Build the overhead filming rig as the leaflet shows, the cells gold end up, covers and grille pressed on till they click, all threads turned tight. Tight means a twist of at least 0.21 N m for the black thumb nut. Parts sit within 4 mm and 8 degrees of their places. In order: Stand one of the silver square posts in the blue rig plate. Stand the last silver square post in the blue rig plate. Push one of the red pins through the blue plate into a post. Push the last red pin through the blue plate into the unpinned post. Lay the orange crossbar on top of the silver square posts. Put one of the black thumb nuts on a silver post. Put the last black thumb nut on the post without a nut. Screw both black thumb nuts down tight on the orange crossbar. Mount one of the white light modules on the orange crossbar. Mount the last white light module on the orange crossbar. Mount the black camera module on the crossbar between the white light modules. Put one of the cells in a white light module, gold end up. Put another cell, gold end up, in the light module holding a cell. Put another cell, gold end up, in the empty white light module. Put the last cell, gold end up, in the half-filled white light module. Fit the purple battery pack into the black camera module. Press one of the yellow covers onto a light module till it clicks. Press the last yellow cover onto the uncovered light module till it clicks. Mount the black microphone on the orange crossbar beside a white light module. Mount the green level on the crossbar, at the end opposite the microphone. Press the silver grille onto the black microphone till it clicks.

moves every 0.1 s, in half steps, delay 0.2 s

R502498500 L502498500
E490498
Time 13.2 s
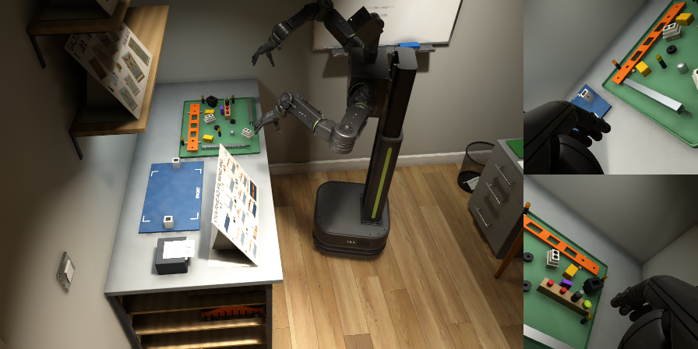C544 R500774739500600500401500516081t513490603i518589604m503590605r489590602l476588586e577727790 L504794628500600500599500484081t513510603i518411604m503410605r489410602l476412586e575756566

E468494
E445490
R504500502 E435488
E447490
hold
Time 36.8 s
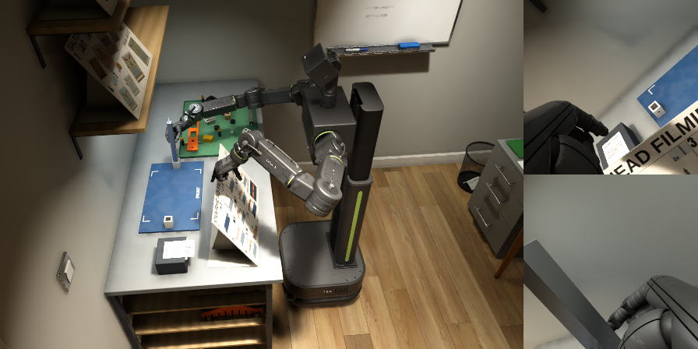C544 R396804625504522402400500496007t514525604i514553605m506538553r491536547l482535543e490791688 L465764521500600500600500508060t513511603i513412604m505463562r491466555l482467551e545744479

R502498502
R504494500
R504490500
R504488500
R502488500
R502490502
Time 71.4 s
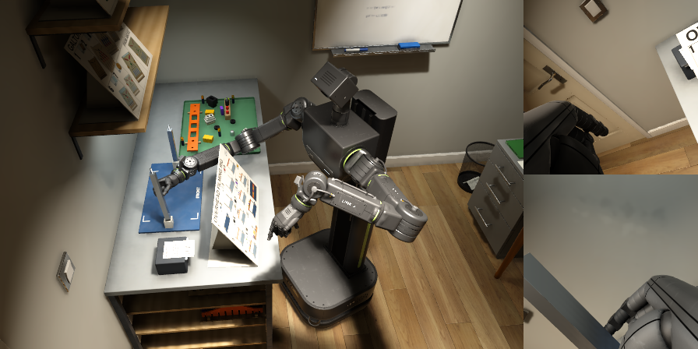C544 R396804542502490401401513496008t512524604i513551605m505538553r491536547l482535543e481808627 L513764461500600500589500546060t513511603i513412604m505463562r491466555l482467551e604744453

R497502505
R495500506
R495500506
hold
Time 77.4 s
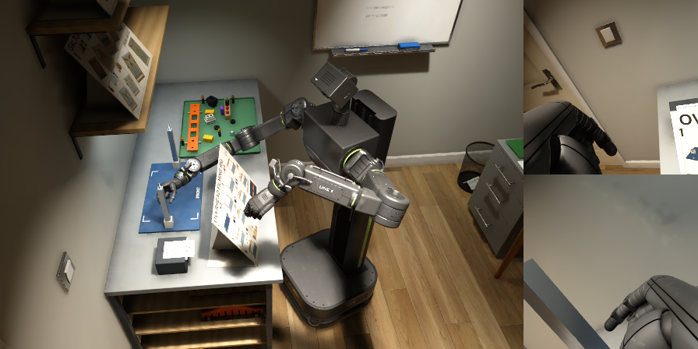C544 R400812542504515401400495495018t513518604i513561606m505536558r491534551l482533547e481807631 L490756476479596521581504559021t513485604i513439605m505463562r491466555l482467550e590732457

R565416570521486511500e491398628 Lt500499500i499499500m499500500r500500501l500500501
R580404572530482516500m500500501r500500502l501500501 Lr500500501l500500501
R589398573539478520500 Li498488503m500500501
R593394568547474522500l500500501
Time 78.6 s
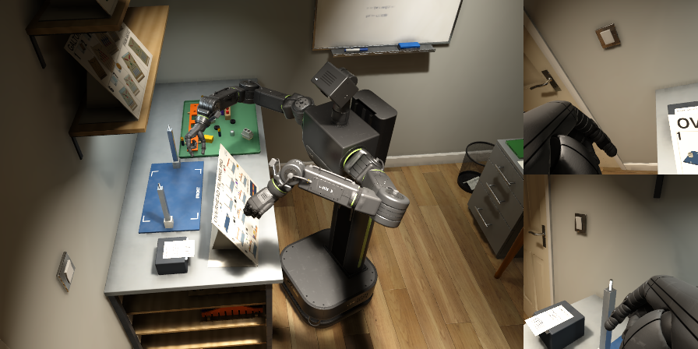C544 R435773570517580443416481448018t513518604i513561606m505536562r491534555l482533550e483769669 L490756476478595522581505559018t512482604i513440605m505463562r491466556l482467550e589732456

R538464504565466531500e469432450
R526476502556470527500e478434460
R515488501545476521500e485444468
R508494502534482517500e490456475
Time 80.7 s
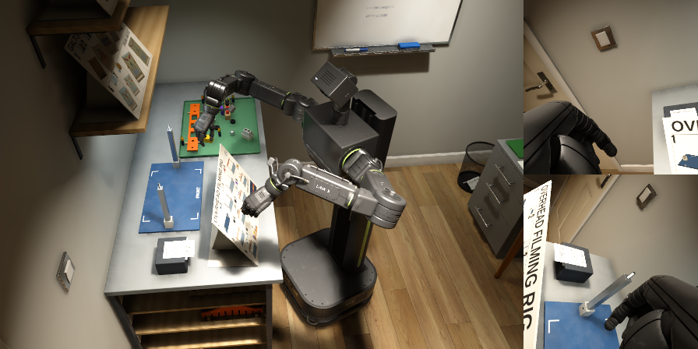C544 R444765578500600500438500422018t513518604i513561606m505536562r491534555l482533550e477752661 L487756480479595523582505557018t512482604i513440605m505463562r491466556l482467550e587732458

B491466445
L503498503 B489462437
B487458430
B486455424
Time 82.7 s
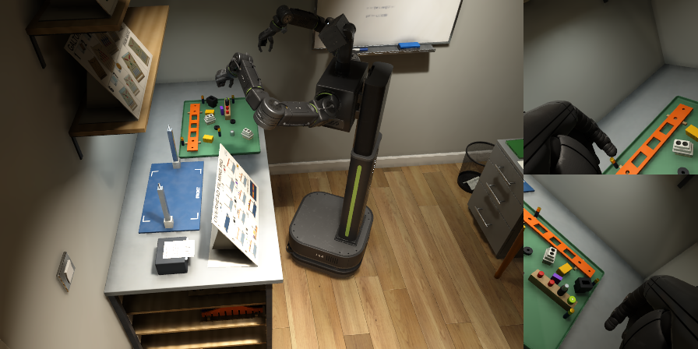C544 R503765760500600499400500496018t513518604i513561606m505536562r491534555l482533550e589752788 L458756663503595530597505475018t512482604i513440605m505463562r491466556l482467550e505732573

hold
hold
L504502505
L502520514504498500500
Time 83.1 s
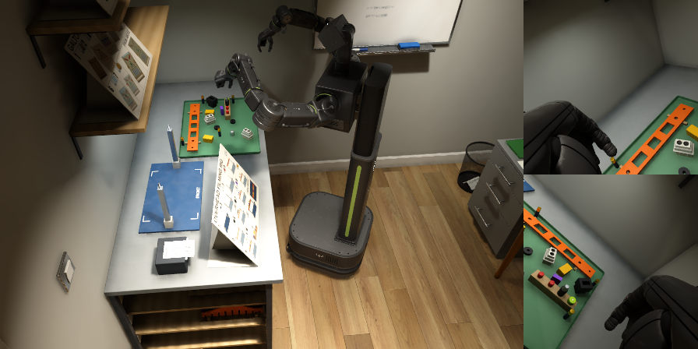C544 R502765759500600500400500496018t513518604i513561606m505536562r491534555l482533550e589752788 L457756662503595531597505475018t512482604i513440605m505463562r491466556l482467550e505732573

L497546528510494498500
L496572545518492496500
L495592559523488497500
L496604567526488495500e467528530
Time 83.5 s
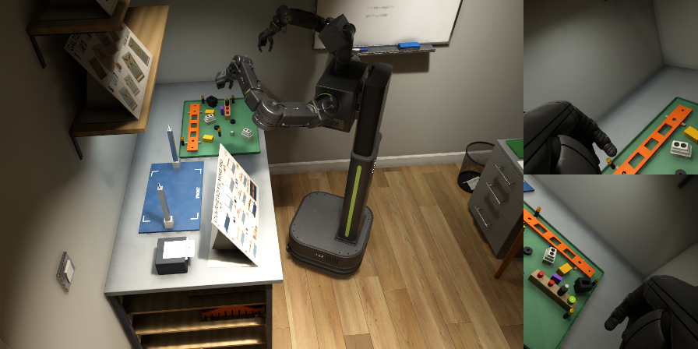C544 R503765759500600500400500496018t513518604i513561606m505536562r491534555l482533550e589752788 L457760665503594534597505477018t512482604i513440605m505463562r491466556l482467550e504733574

L496612571529486496500e462532538
L496616571529486496500e458538544
L496618571529486496500e455548552
L497618573531486495500e454560555
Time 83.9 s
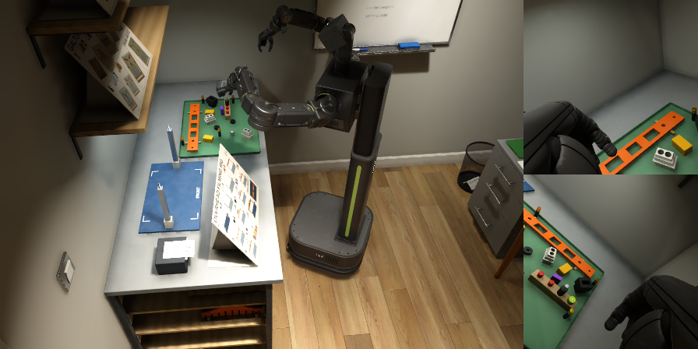C544 R503765759500600500400500496018t513518604i513561606m505536562r491534555l482533550e589752788 L455776676503589546599505484018t512482604i513440605m505463562r491466556l482467550e499737578

L495618574531486495500e454570559
L495618574529486496500
L495616574529486496500
L496616576529486496500
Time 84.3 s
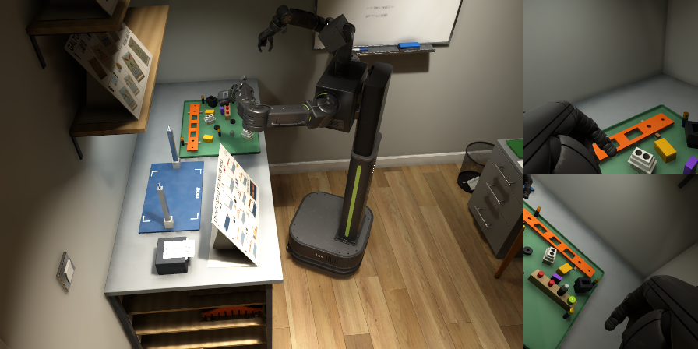C544 R503765759500600500400500496018t513518604i513561606m505536562r491534555l482533550e589752788 L454795688501581559600504493018t512482604i513440605m505463562r491466556l482467550e492745586

Re497498499 L496614576528486494500e474604575
L498606575524486496500e481598576
L497596573523488497500e489592575
L498580566517490499500
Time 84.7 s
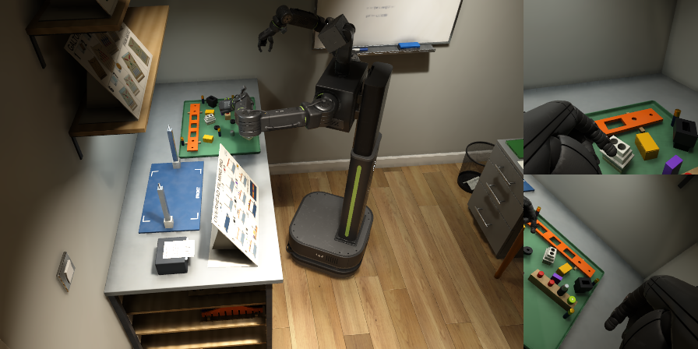C544 R503765759500600500400500496018t513518604i513561606m505536562r491534555l482533550e589752788 L453813701498571570600502500018t512482604i513440605m505463562r491466556l482467550e486760597

L499564557513492499500
L498548546e505564546
L498534536e506552534
L499520522503498501500
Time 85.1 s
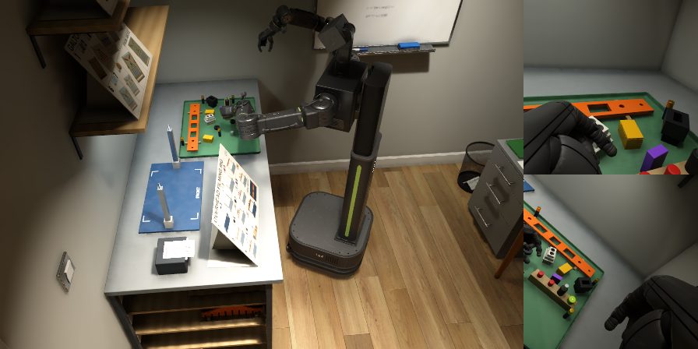C544 R503765759500600500400500496018t513518604i513561606m505536562r491534555l482533550e589752788 L452826712496565576600500505018t512482604i513440605m505463562r491466556l482467550e485773608

hold
hold
hold
hold
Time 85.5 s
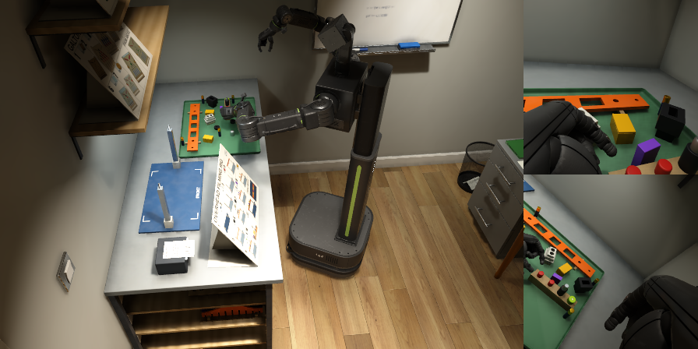C544 R503765760500600500400500496018t513518604i513561606m505536562r491534555l482533550e589752788 L452829716495564577600500506018t512482604i513440605m505463562r491466556l482467550e485779612

hold
hold
L499498498
hold
hold
L501498497
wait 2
L500510509
L498520520t500497500i500503500
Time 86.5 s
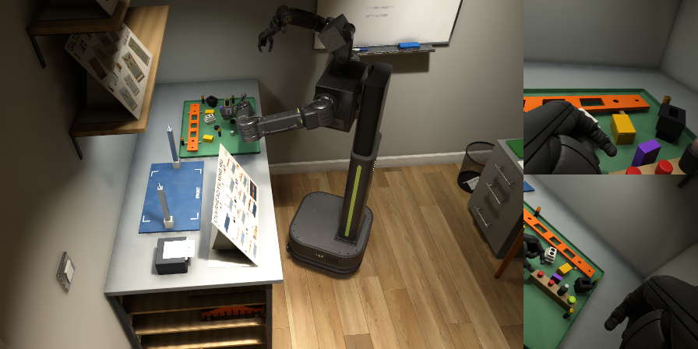C544 R503765759500600500400500496018t513518604i513561606m505536562r491534555l482533550e589752788 L451829716495564577600500506018t512482604i513440605m505463562r491466556l482467550e485780612

L499526527t500495500i500505500
L500522526i500505500
L501516517t500496500i500505500
Lt500496500i500505500
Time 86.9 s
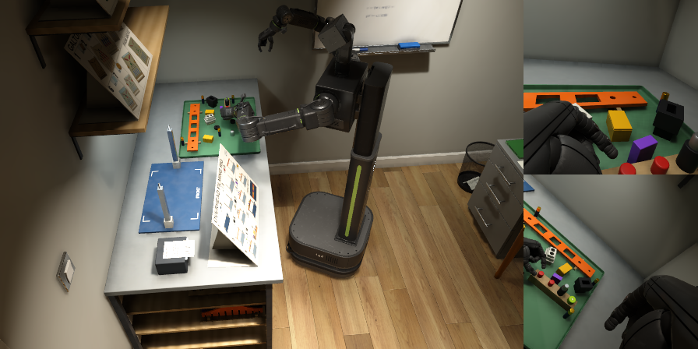C544 R503765759500600500400500496018t513518604i513561606m505536562r491534555l482533550e589752788 L451832719495564577600500506013t512478604i513443605m505463562r491466556l482467550e486781615

L501504502i500506500
Lt500497500i500506500
Li500503500
L502500499t501496499i501505498r500500499l500500499
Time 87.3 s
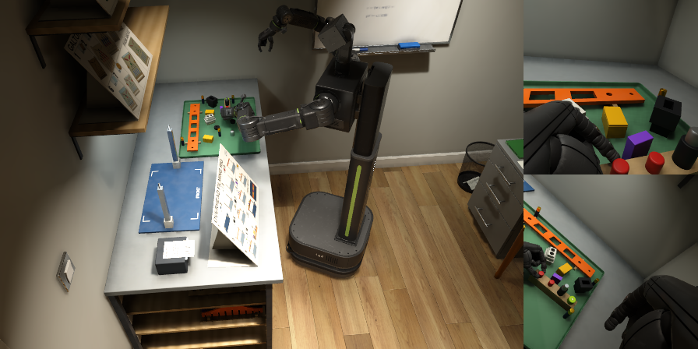C544 R503765759500600500400500496018t513518604i513561606m505536562r491534555l482533550e589752788 L451834721495564577600500506006t513475604i513449606m505463562r491466556l482467550e486783617

Lt501492497i502509496m500500498r500500498l500500498
Lt501489497i502512496m500500497r500500497l501500498
Li502511496l501500498
Lm500500497r500500498l501499498
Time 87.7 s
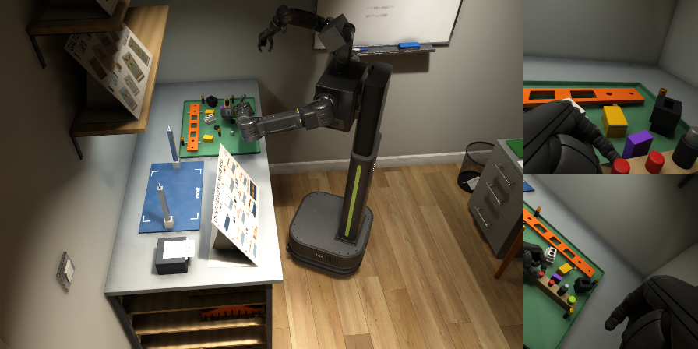C544 R503765759500600500400500496018t513518604i513561606m505536562r491534555l482533550e589752788 L451834721495564577600500506005t513474604i514450605m505463561r492466554l482467549e486783618

Lr500500498l501500498
Lm500500497r500500498l500500498
hold
Lm500500497r500500498l500500498
hold
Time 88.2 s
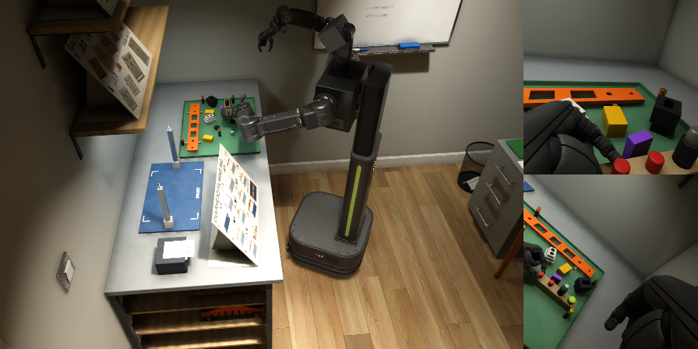C544 R503765759500600500400500496018t513518604i513561606m505536562r491534555l482533550e589752788 L451834721495564577600500506004t513474604i514451605m506463557r492467551l482467546e486783618

hold
L503484501m500499498r500499498l500499499
L502468499
L502452499498500501500e491464500
L500444496496504500500
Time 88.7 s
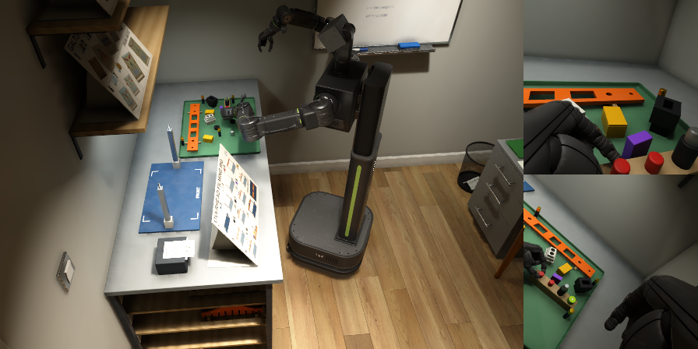C544 R503765759500600500400500496018t513518604i513561606m505536562r491534555l482533550e589752788 L451833721495564577600500506005t513474604i514451605m506462553r492466548l482466544e486783618

L499438487484512503500
L493432475470522506500
L487436455453534512500
L483444440441542515500e496370486
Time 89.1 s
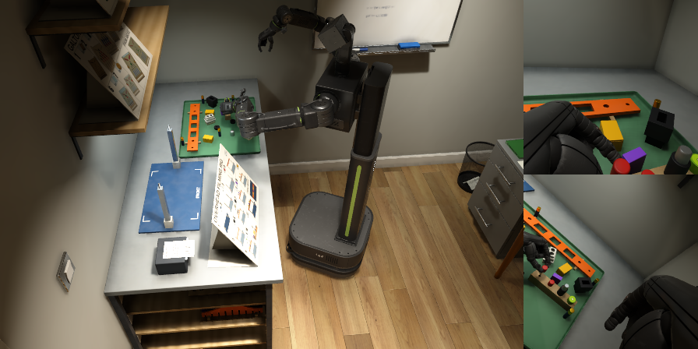C544 R503765760500600500400500496018t513518604i513561606m505536562r491534555l482533550e589752788 L451825720497567574600501503005t512474604i514451605m506462553r492466548l482466544e485777617

L480456424433548516500t502489497i501510497r500499499l500499499
L476466415429550518500
L475476408429552518500
L474486405429554518500e511434486
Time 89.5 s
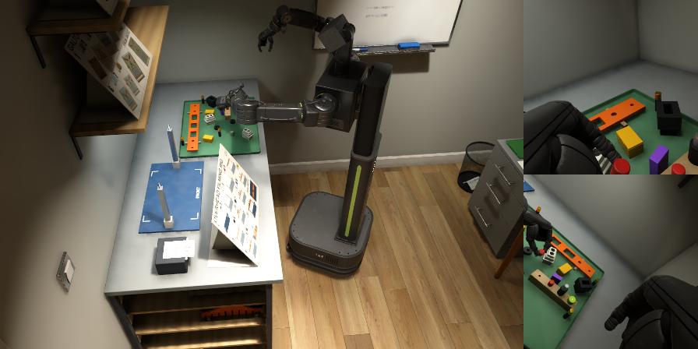C544 R503765759500600500400500496018t513518604i513561606m505536562r491534555l482533550e589752788 L448817710504587550598507480005t513474604i514450605m506462553r492465547l482465543e483759614

L472494401428556516500e511456484
L471500399428556516500e506480480
L471506395428556516500e503496477
L472512390431558517500
